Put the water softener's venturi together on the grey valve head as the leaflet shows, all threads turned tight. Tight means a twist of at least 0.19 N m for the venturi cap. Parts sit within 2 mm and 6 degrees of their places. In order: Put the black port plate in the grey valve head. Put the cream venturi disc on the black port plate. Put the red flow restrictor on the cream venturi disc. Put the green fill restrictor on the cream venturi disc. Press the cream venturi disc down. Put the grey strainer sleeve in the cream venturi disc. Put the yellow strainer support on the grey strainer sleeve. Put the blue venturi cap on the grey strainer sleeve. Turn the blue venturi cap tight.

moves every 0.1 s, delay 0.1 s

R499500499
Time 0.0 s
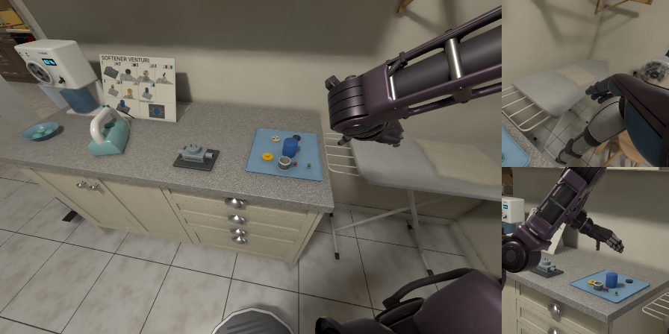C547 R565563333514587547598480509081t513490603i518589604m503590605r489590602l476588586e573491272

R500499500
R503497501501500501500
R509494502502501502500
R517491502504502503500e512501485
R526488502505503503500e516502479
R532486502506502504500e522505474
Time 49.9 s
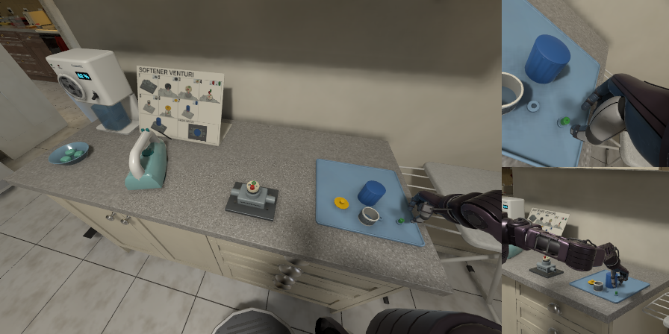C546 R615619315500600500537500593014t512521604i513559605m505536562r492534555l482533550e613561227

R497520502
R498514501
R499509500
R499504500
hold
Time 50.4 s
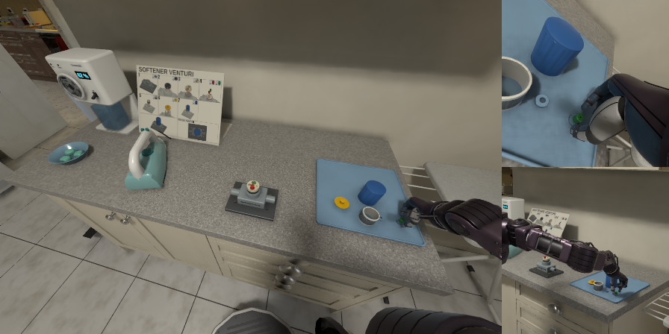C546 R614625315500600500537500593014t512521604i513559605m505536562r492534555l482533550e613562229

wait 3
R498499501
hold
hold
R499500501
hold
hold
Rt500504500i500496500
R499500499
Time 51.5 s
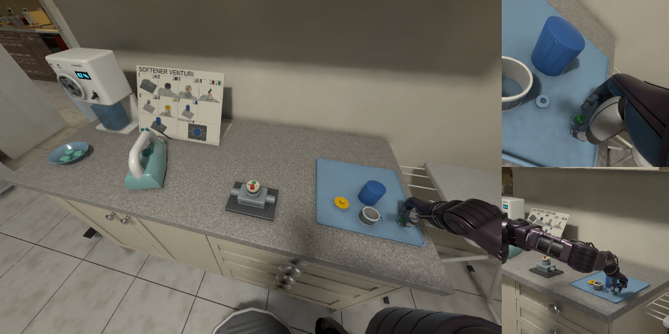C546 R614625316500600500537500593014t512521604i513558605m505536562r492534555l482533550e613562230

Rt500504500i500496500
Rt500504500i500496500
Ri500496500
Rt500503500i500496500
Rt500504500i500496500
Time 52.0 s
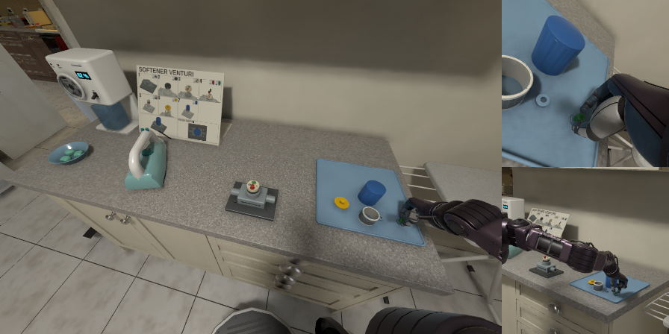C546 R614625315500600500537500593005t513526604i513553605m505536562r492534555l482533550e613562229

Ri500496500
Rt500504500i501495500
Rt500502499i500497499
Rt501507497i501493497m500500499r500500499l500500499
Rt502511496i502489496m500500497r500500498l500500498
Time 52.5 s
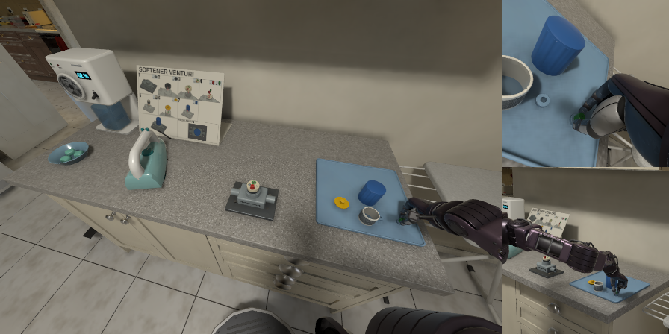C546 R614625315500600500537500593002t512528604i513549605m505537562r492534555l482533550e613562229

R498498500t502512496i502490496l501500498
R496491500500499500500r500500498l501500498
R492483501500498500500m500500497r500500498l501500498
R477480504500495500500r500500498
R460480508500491500500r500500498l500500498
